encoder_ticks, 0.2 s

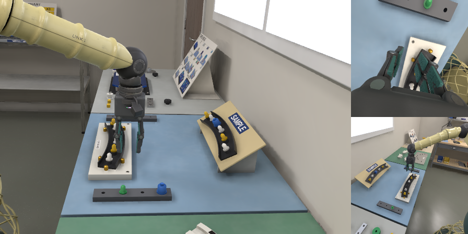R joints 122 25 50 93 -60 -67 -56, 799 -91 952, 0 0 -100, -95 -30 0, 40. Torso joints 572. Camera 1125 -989 1391, -20 92 -35, 97 23 6
3435,2335,2619,3102,1366,1283,1406,40,572

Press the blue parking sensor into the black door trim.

3412,2339,2616,3032,1368,1265,1344,40,572
